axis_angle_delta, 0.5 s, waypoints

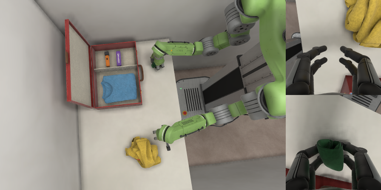R 420 -201 15, 0 0 -100, -36 93 0, 15, tips 18 -19 144, 18 13 142, -18 14 143, -18 -16 143. L 454 282 111, 0 0 -100, 100 9 0, 33, tips 18 25 147, 18 -25 147, -18 -25 147, -18 25 147. Base. Camera 565 253 1257, -2 -19 -98, -99 11 -1

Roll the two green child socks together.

right position: 0.0 0.0 0.0; gripper: 4.5; thumb: 0.0 -1.2 0.3; index: 0.0 1.9 0.4; middle: 0.0 1.7 0.4; ring: 0.0 -1.6 0.4
left gripper: 3.4; thumb: 0.0 -0.1 0.0; index: 0.0 0.1 0.0; middle: 0.0 0.1 0.0; ring: 0.0 0.0 0.0
base: 0.0 0.0 0.0
